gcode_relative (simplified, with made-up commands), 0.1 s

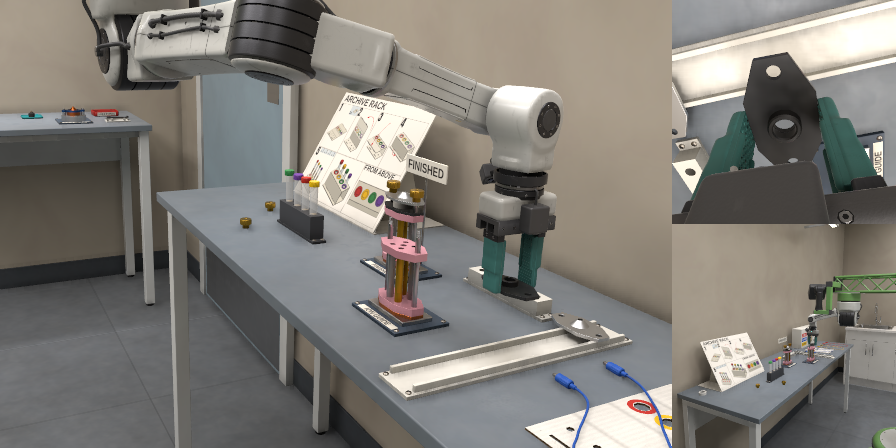R 754 -385 944, 0 0 -100, -100 -3 0, 49. Base. Camera 156 -1127 1277, 39 88 -27, 92 -40 3

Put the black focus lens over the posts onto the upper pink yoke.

G91 G1 X-5.9 Y13.1 Z16.4 A-0.1 B-0.2 C0.5 S39.7
